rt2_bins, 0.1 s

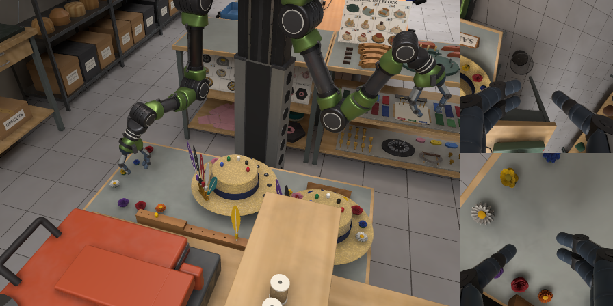R 514 -239 85, -1 3 -100, -89 45 2, 52, tips 0 -35 145, 12 34 146, -12 34 147. L 85 692 411, 1 26 -97, -40 89 23, 40, tips 0 29 146, 12 -28 146, -12 -28 146. Base. Camera 1324 677 1086, -67 -40 -62, -51 86 -1

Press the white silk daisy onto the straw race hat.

0 140 115 126 127 128 120 150 128 128 128 128 128 128 128 128 128 128 128 128 128 128 128 175 128 128 128 128 128 128 128 128 128 128 128 128
